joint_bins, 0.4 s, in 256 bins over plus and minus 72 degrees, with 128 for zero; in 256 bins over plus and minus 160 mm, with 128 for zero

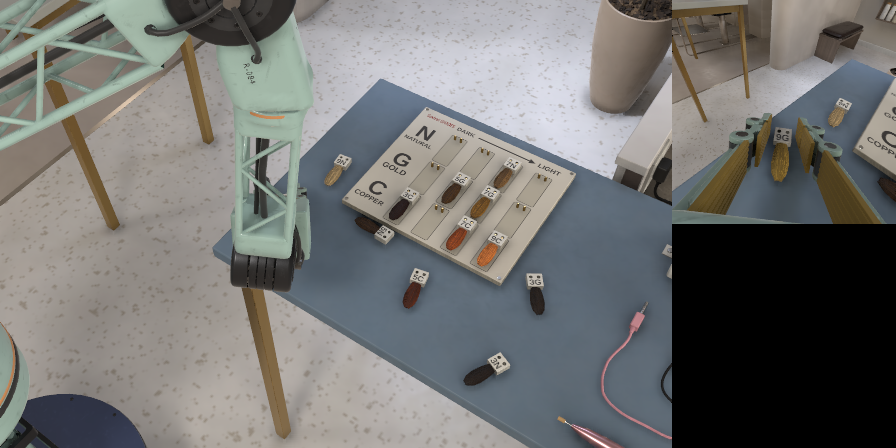R joints -43 60 128 -79 -57 -9, 280 609 30, -50 67 -56, 80 60 0, 40. Torso joints 227. Camera 914 -45 1082, -38 49 -78, 81 58 -3

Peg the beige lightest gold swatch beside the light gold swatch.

128 128 128 128 128 128 0 128
